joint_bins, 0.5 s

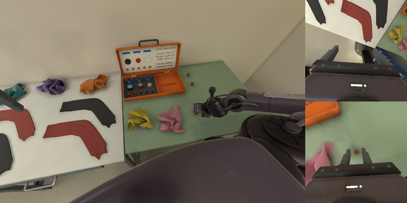R joints 69 109 -109 133 -29 -39 -57, 325 -434 58, 43 -24 -87, -50 -87 0, 34. L joints 164 40 -147 109 -78 47 -42, 427 280 377, 0 0 -100, 2 -100 0, 110. Torso joints 740. Base. Head -26 54. Camera 118 -32 641, 52 -25 -81, -43 -90 0

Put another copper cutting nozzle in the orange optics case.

117 111 114 115 158 123 118 79 128 128 128 128 128 128 128 255 128 128 128 128 128 128
